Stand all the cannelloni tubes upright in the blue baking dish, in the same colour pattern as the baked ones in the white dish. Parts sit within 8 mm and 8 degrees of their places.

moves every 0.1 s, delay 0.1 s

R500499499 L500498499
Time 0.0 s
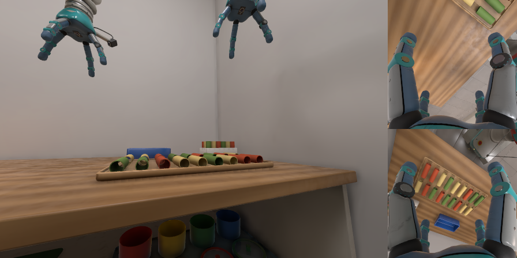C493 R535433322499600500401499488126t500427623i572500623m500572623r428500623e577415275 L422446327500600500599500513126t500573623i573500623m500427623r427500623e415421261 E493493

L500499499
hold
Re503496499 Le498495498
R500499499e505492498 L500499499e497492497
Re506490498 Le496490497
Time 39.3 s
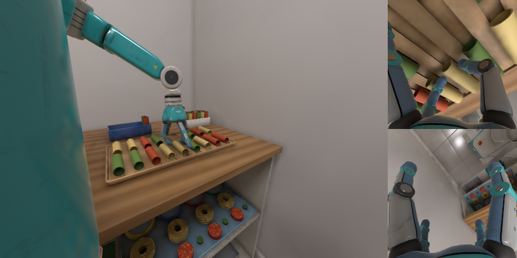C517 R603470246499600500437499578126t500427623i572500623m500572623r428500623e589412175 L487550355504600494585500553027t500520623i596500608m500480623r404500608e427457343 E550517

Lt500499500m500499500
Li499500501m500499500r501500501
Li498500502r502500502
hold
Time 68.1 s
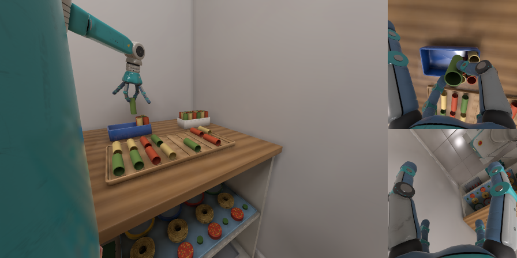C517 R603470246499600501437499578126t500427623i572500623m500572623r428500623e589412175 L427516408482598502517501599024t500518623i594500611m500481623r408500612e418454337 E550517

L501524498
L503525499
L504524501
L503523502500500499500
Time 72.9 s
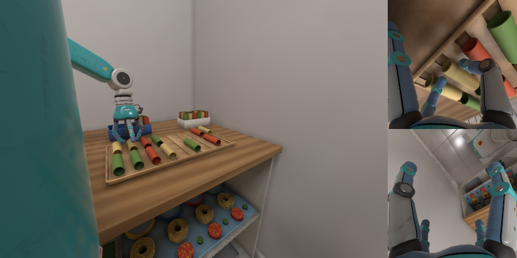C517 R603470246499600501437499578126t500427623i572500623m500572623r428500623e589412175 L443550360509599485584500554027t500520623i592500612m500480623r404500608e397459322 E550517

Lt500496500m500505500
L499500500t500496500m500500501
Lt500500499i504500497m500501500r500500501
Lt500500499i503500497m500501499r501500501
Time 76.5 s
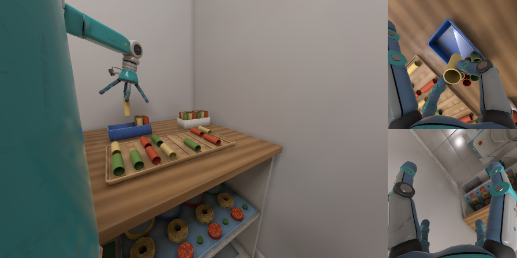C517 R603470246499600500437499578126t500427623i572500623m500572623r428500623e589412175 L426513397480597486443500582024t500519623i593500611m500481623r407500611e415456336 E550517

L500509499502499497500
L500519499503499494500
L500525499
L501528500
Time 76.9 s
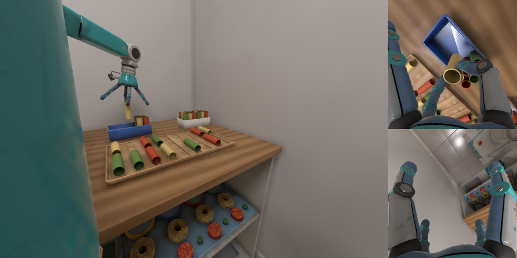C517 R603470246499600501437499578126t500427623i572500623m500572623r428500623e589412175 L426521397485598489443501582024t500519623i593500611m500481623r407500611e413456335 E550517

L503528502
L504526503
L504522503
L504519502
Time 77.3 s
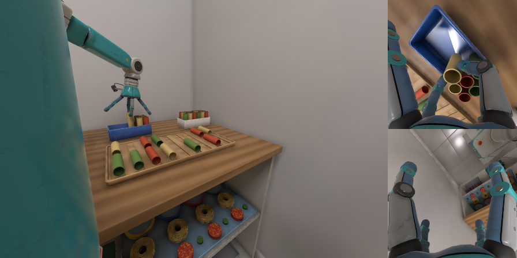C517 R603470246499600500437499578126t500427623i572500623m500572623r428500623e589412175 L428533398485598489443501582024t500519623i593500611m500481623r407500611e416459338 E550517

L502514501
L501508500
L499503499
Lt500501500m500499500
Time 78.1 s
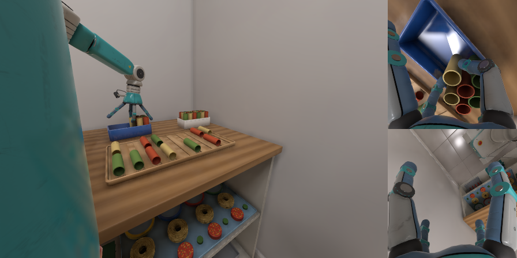C517 R603470246499600500437499578126t500427623i572500623m500572623r428500623e589412175 L428537399485598489443501582030t500522623i593500611m500479623r407500611e418460339 E550517

Lt500501500i502500498r498500498
Li502500498m500499500r498500498
Li502500498r498500498
Li502500498
hold
Lr497500497
L500499500r497500497
Li502500498r498500498
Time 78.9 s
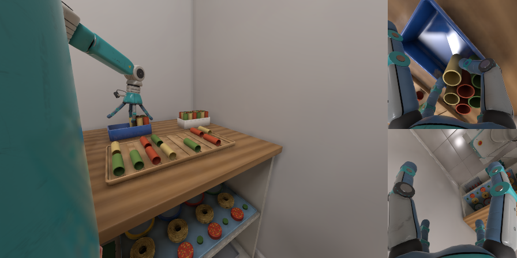C517 R603470246499600500437499578126t500427623i572500623m500572623r428500623e589412175 L428537399485598489443501582032t500523623i593500612m500477623r406500611e418460339 E550517

L500498500
L500498500
Li502500498r498500498
Li502500498
L500494499i502500498
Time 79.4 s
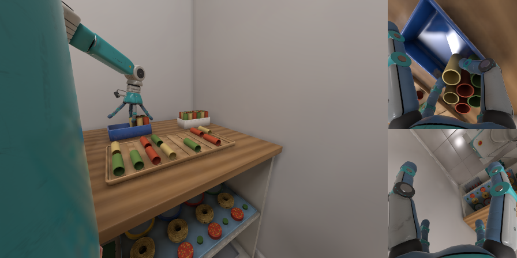C517 R603470246499600500437499578126t500427623i572500623m500572623r428500623e589412175 L428537399485598489443501582032t500523623i591500613m500477623r407500612e418460339 E550517

L499486499r498500498
L502474499500501500500
L507462497500503499500i504500497r498500498
L522468491500510499500r498500498
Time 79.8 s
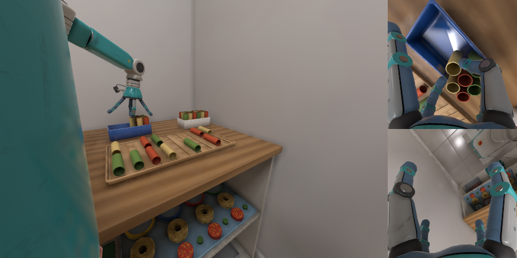C517 R603470246499600500437499578126t500427623i572500623m500572623r428500623e589412175 L430527398485598489445501583032t500523623i590500614m500477623r408500613e416458337 E550517

L542487483500520500500r498500498
L556502478500527500500i503500497
L559508477500528499500i503500497
L560508477500528499500i503500497e516497508
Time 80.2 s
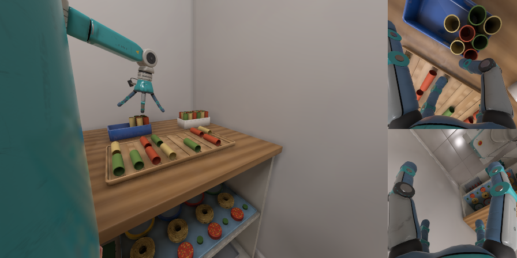C517 R603470246499600500437499578126t500427623i572500623m500572623r428500623e589412175 L452526390483598495477501597032t500523623i593500612m500477623r410500614e417457338 E550517

L559508477500528499500i502500498r496500497
L560507477500529498500
L558508477500528498500
L557508477500528499500i502500498r497500497
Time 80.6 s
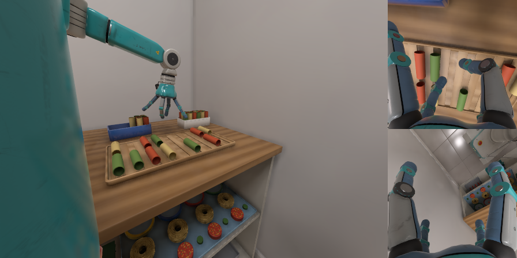C517 R603470246499600500437499578126t500427623i572500623m500572623r428500623e589412175 L478530380484599502521501598032t500523623i592500613m500477623r407500612e427456343 E550517

L559508476500528499500i502500498r497500497
L558508477500527499500i502500498r497500497e539502511
L558507477500528499500r498500498e542501509
L557506477500528499500
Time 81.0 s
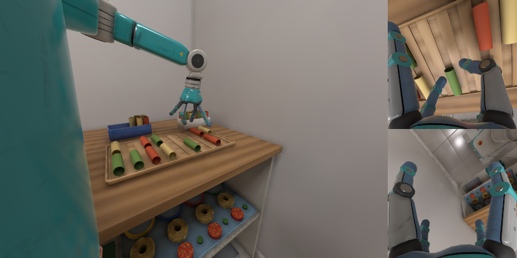C517 R603470246499600500437499578126t500427623i572500623m500572623r428500623e589412175 L504534370487599508560501580032t500523623i590500614m500477623r407500612e445457348 E550517

L555507478500526498500i504500497
L545506482500522498500r498500498
L530504488500515499500r498500498
L517501493500508500500i503500497r498500498
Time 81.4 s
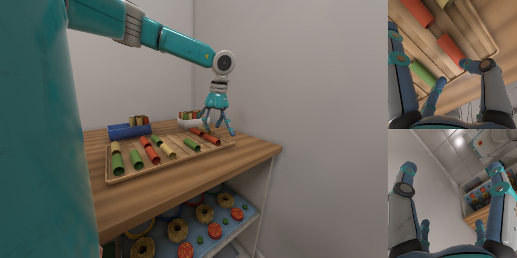C517 R603470246499600500437499578126t500427623i572500623m500572623r428500623e589412175 L524537363492599512583500556032t500523623i593500612m500477623r409500613e460460349 E550517

L506499497500503500500i503500497
Li503500497
L499499500500500499500i502500498r496500497
hold
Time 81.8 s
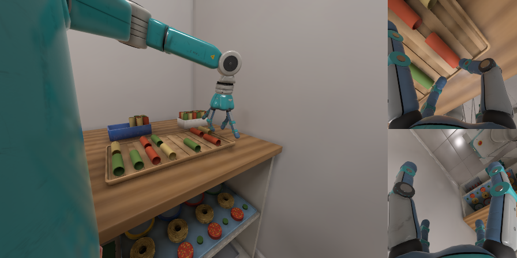C517 R603470246499600500437499578126t500427623i572500623m500572623r428500623e589412175 L526537362493599512584500554032t500523623i593500612m500477623r410500614e462461349 E550517

hold
L498505500i504500496r497500497
L498514500r497500497
L498522500r497500497
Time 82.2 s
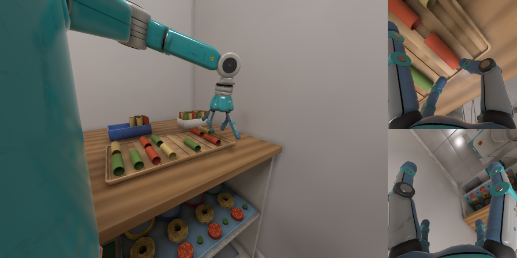C517 R603470246499600500437499578126t500427623i572500623m500572623r428500623e589412175 L526540362493599512584500554032t500523623i592500612m500477623r407500612e462462349 E550517

L498526500t500497500m500503500
L499522500t500496500m500504500
L499515500
L499507499t500496500m500504500r497500497
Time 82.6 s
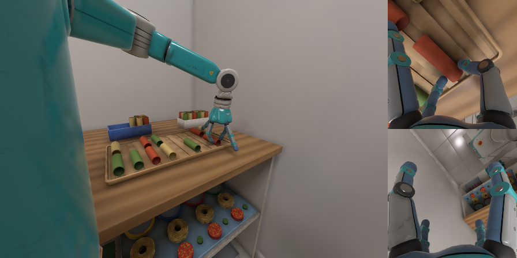C517 R603470246499600500437499578126t500427623i572500623m500572623r428500623e589412175 L525550362493599512584500554026t500519623i592500612m500480623r407500611e464467350 E550517

Lt500496500m500499500
Lt500498500
Lt500501500i504500497m500501500r497500498
Li503500497r498500498
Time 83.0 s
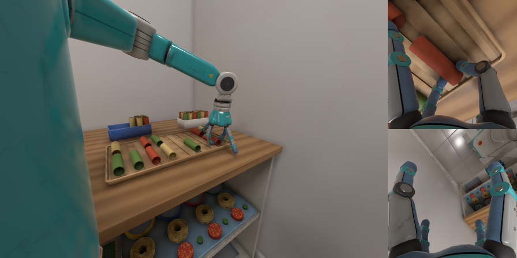C517 R603470246499600500437499578126t500427623i572500623m500572623r428500623e589412175 L525551362493599512584500554025t500518623i593500612m500480623r407500611e464467350 E550517

L499498500499500499500t500500499i502500498m500503500
L498491502493500496500
L496483505487500492500t500499500i499500501r501500501
L494473508485500490500
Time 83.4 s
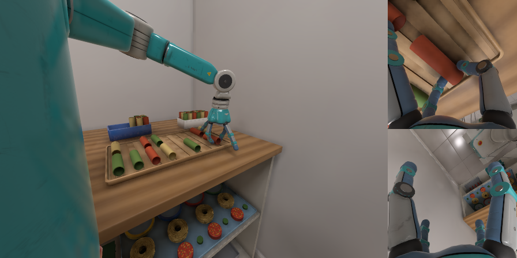C517 R603470246499600500437499578126t500427623i572500623m500572623r428500623e589412175 L525548363499600501584500554024t500519623i594500610m500481623r405500610e459467350 E550517

L492467510484500489500
L492465511484500489500e479492498
L492463511485500490500t500498499
L493458508491500494500
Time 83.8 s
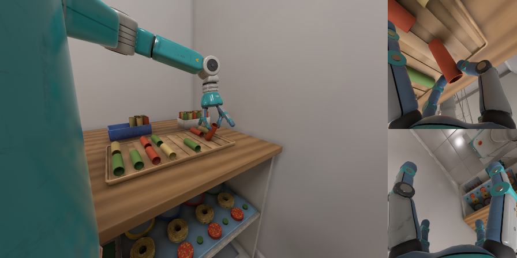C517 R603470246499600501437499578126t500427623i572500623m500572623r428500623e589412175 L522533367515596478584500554024t500519623i593500611m500481623r407500611e450464350 E550517

L490455504497499499500
L476458507500495501500t500499500m500502499
L460467513501491501500
L449481517500488500500
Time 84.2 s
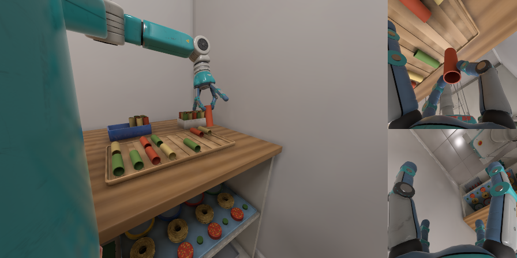C517 R603470246499600500437499578126t500427623i572500623m500572623r428500623e589412175 L512516371517596477580500560024t500518623i593500611m500481623r407500611e440458347 E550517

L444493519500487500500
L442498520500487501500
L443498519500487501500
L443498519501487501500
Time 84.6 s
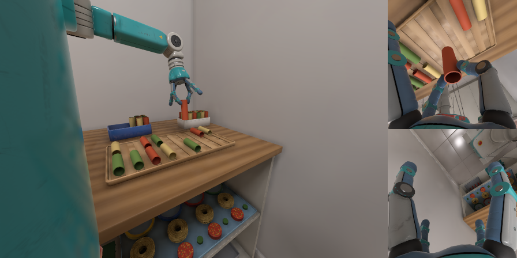C517 R603470246499600500437499578126t500427623i572500623m500572623r428500623e589412175 L487514380521596481566500575024t500519623i593500611m500481623r407500611e423456341 E550517

L442498520501486501500
L444498520500487501500
L443498520500487501500
L443499519500487501500
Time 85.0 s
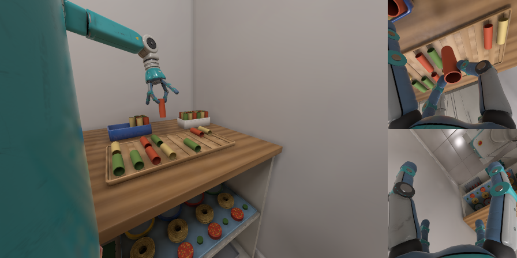C517 R603470246499600500437499578126t500427623i572500623m500572623r428500623e589412175 L462514389523596486549500587024t500519623i593500611m500481623r407500611e413455335 E550517

L443499519501487502500m500501500
L443498520501487501500t500498499
L444498520500487501500
L448499518500487501500
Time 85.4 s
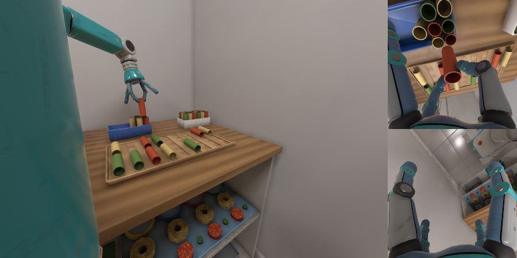C517 R603470246499600501437499578126t500427623i572500623m500572623r428500623e589412175 L437513398524597492531500595024t500518623i593500611m500481623r407500611e410455332 E550517

L452499516501489501500m500502499
L465498512501492501500t500499500
L478499507500495501500
L490499503
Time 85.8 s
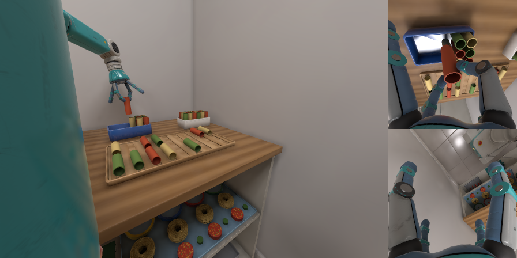C517 R603470246499600501437499578126t500427623i572500623m500572623r428500623e589412175 L421513404524597495519500598024t500518623i593500611m500481623r407500611e411457334 E550517

hold
hold
L502510498501499500500
L504521498502499501500
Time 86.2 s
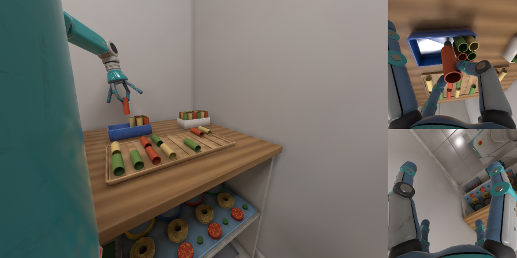C517 R603470246499600501437499578126t500427623i572500623m500572623r428500623e589412175 L421515404524597496518500598024t500518623i593500611m500481623r407500611e411457334 E550517

L504527498
L504528499
L504527501
L504525503
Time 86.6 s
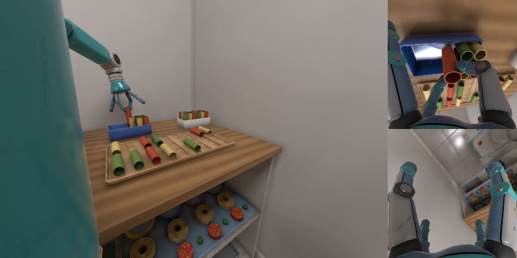C517 R603470246499600500437499578126t500427623i572500623m500572623r428500623e589412175 L423528404523597497518499598024t500518623i593500611m500481623r407500611e411459335 E550517

L503522503
L502518503
L501512501
L501508500m500501500
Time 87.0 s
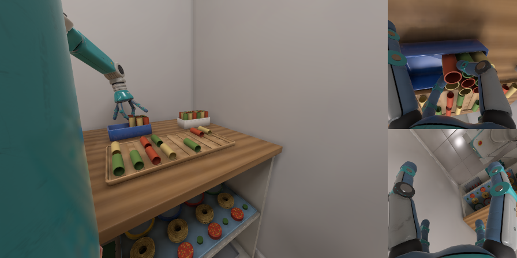C517 R603470246499600500437499578126t500427623i572500623m500572623r428500623e589412175 L424536405523597497518499598024t500518623i593500611m500481623r407500611e414462337 E550517

L500503500t500499500
Lt500501500m500499500
Lt500503500m500498500
Lt500504500m500496500
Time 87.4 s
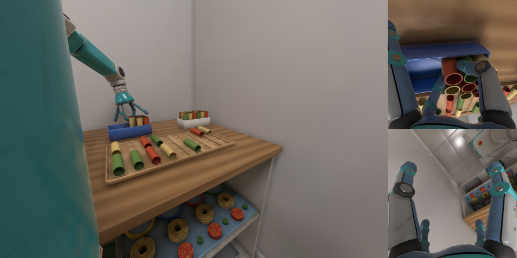C517 R603470246499600500437499578126t500427623i572500623m500572623r428500623e589412175 L424537405523597497518499598026t500519623i593500611m500480623r407500611e414463338 E550517

Lt500504500m500496500
Lt500503500i501500499m500498500r499500499
Li502500498m500499500r498500498
hold
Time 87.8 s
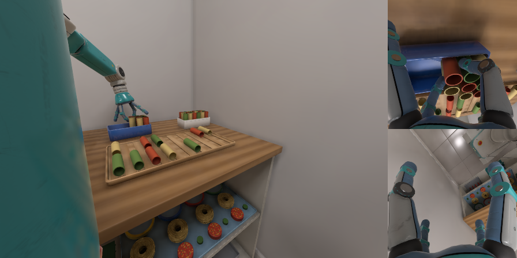C517 R603470246499600500437499578126t500427623i572500623m500572623r428500623e589412175 L424537405523597497518499598033t500523623i594500611m500477623r406500611e414463338 E550517

Li502500498r498500498
hold
Li501500499r499500499
hold
L500497499
L499490499
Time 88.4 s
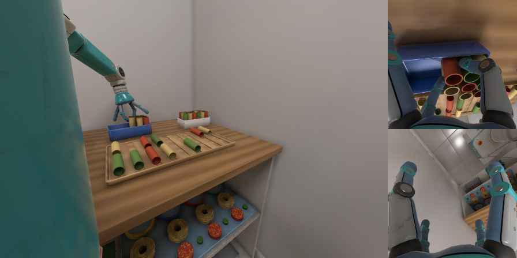C517 R603470246499600500437499578126t500427623i572500623m500572623r428500623e589412175 L425537405523597497518499598033t500523623i596500609m500477623r404500609e414462338 E550517

L500480499
L504467496500502500500
L510460491500506500500
L525472477501516501500
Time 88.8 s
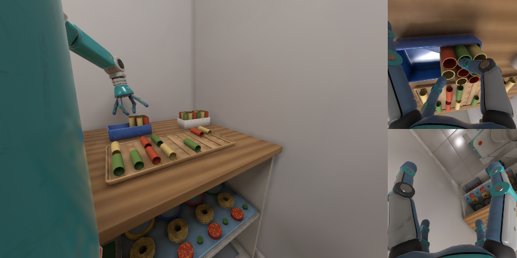C517 R603470246499600500437499578126t500427623i572500623m500572623r428500623e589412175 L427525403522597496522499598033t500523623i596500609m500477623r404500609e411458334 E550517

L541489464502526503500
L547497459502529503500
L548498459501530503500
L548501459501530503500
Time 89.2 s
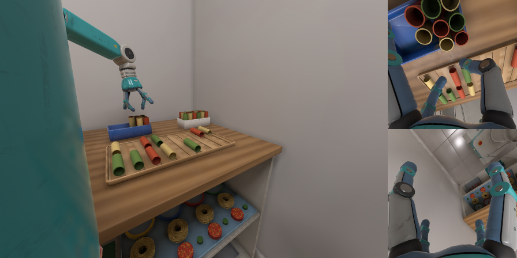C517 R603470246499600500437499578126t500427623i572500623m500572623r428500623e589412175 L446522387515598491560498580033t500523623i596500609m500477623r404500609e406453329 E550517

L546507460501528503500
L536521468501522502500
L523534479500515501500
L511532490500507500500
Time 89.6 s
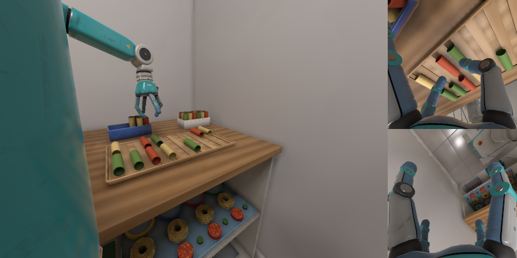C517 R603470246499600500437499578126t500427623i572500623m500572623r428500623e589412175 L461531373508599489583500556033t500523623i596500609m500477623r404500609e409454331 E550517

L503522496
L500509499500500500500
hold
L499499500
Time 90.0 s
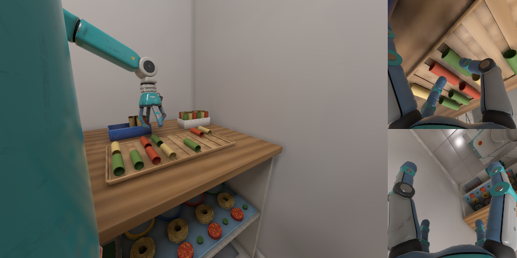C517 R603470246499600500437499578126t500427623i572500623m500572623r428500623e589412175 L463537372507599488584500554033t500523623i596500609m500477623r404500609e410456333 E550517

hold
hold
hold
L500506499
L500515499
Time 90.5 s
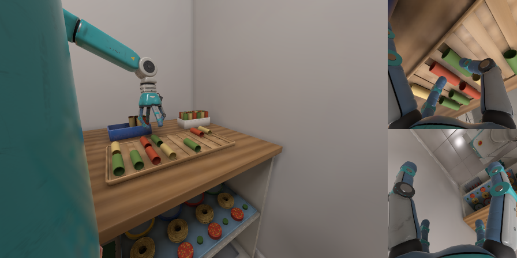C517 R603470246499600501437499578126t500427623i572500623m500572623r428500623e589412175 L462539372507599489584500554033t500523623i596500609m500477623r404500609e410456333 E550517

L500522499
L500525500t500495500m500505500
L500522499500500499500t500494500
L499515499m500506500
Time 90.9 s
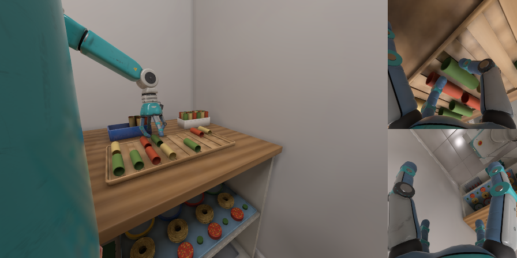C517 R603470246499600500437499578126t500427623i572500623m500572623r428500623e589412175 L463549372508599488584500554027t500520623i596500609m500480623r404500609e412459336 E550517

L499507499t500494500m500506500
Lt500498499m500501499
Li499500501r501500501
Li498500502r502500502
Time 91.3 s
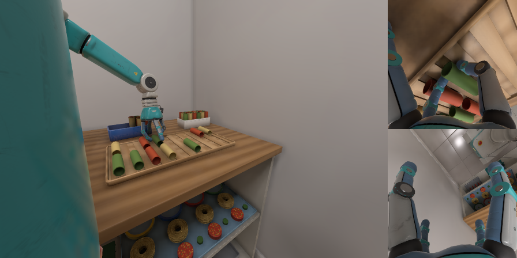C517 R603470246499600501437499578126t500427623i572500623m500572623r428500623e589412175 L463551372508599489584499554022t500519624i596500609m500483623r404500609e413460336 E550517

hold
L499499499501500501500
L500492497506500505500
L502483494513500508500
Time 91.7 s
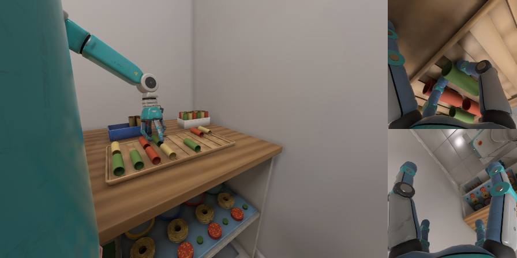C517 R603470246499600500437499578126t500427623i572500623m500572623r428500623e589412175 L463550371505600492584501554023t500519623i594500610m500482623r406500610e413459336 E550517

L505473491516500510500i499500501m500501500r501500501
L507467489516500510500
L507465489516500510500
L505463490515500509500
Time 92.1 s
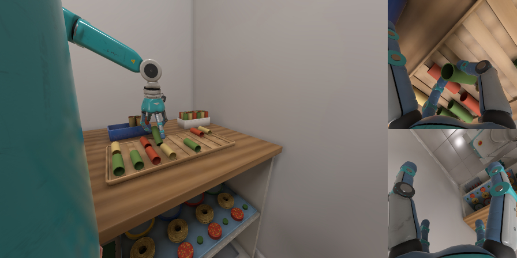C517 R603470246499600500437499578126t500427623i572500623m500572623r428500623e589412175 L465537368490598517584500554024t500518623i593500611m500481623r407500611e410455332 E550517

L501458495509501506500
L493454502503504502500r499500499e488494487
L478458514499513501500
L463467524498522500500
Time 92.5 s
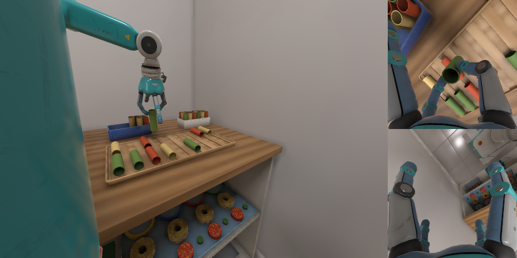C517 R603470246499600500437499578126t500427623i572500623m500572623r428500623e589412175 L462519369487596525589500546024t500518623i593500611m500481623r406500611e404452326 E550517

L453481530498527500500r501500500
L451492532498530500500
L451496532498530500500e486501482
L455497530499527499500
